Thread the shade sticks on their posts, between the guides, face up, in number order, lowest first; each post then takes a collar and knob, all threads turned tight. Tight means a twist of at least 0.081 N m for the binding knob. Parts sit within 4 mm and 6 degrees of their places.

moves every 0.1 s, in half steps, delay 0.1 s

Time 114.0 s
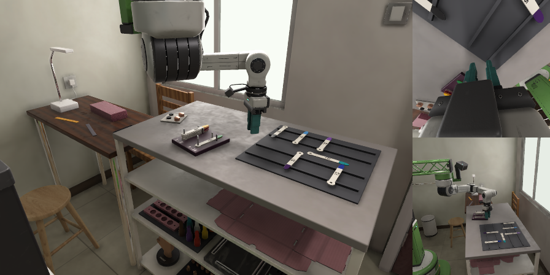C526 R545597462500600500512500401024e466540484

R602500471500540500500e611488510
R600500471500540498500
R602498471500540498500
R602498471500540498500
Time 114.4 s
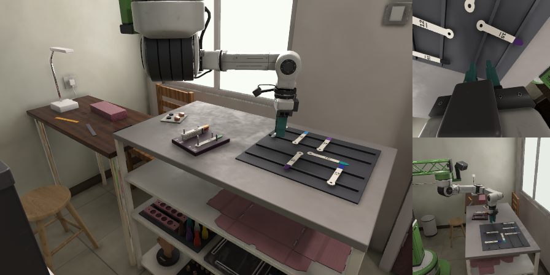C526 R567598456499600500482500402024e490539486

R602498471502542500500
R600502473502540500500e602488475
R598514473500538498500e594494469
R590528476500536498500
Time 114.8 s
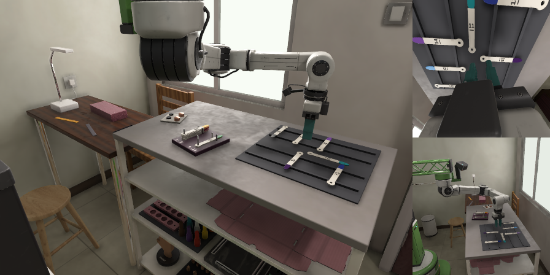C526 R588598449499600500454500411024e513537482

R563544482500526498500
R535554489500514500500
R514546497500506498500
R504532500
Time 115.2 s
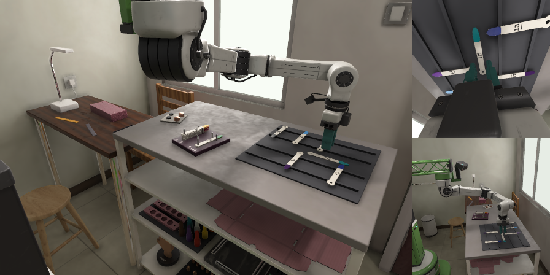C526 R603606445499600500438499422024e526541475

R500518502
R500510500
hold
R498502500
